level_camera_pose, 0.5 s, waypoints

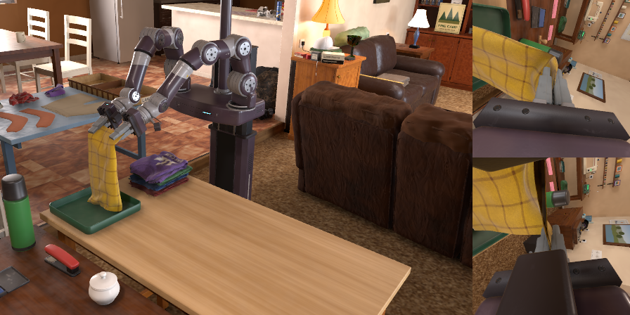R -504 620 1583, -46 42 -78, -26 -91 -34, 7. L -409 612 1512, -61 41 -67, -25 -91 -33, 7. Base. Camera 1711, 2 40 91, 100 -5 0
R374655646454542422474409466007 L398653628439541433475409467007 B500500500

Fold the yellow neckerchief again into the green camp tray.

R378645652453540421476408468004 L402643634438539432476408469007
